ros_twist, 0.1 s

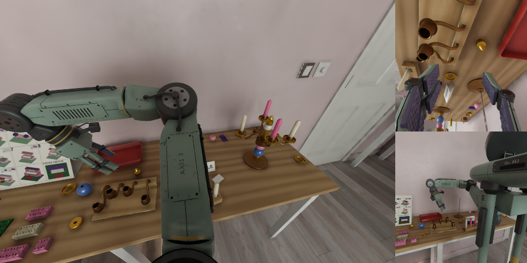R 624 219 195, 12 -41 -90, 97 26 1, 64. Base. Camera 241 -19 562, 78 -18 -59, -22 -98 0

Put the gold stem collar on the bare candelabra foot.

twist: {linear: {x: -0.122, y: 0.180, z: -0.042}, angular: {x: 0.40, y: 0.12, z: 0.00}}
gripper: {position: 0.064}
cmd_vel: {linear: {x: 0.000, y: 0.000}, angular: {z: 0.00}}
